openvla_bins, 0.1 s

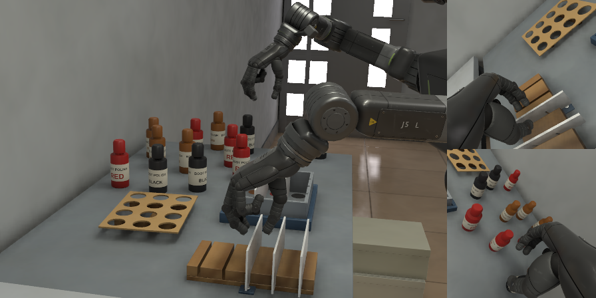R 106 -144 1528, -2 97 26, -96 6 -29, 44, tips 15 17 124, 23 76 125, 6 76 125, -10 40 66, -21 39 60. L 52 122 926, -2 96 26, 98 7 -20, 22, tips 15 -28 124, 24 -65 126, 6 -65 125, -10 -40 66, -22 -39 60. Base. Camera 1243, 2 -97 -26

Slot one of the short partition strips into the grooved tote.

128 128 128 128 128 128 117 128 128 128 128 128 128 128 128 128 128 128 128 128 128 128 128 133 129 128 128 128 41 128 125 128 128 133 128 128 132 128 128 128 128 128 128 128 128 128 128
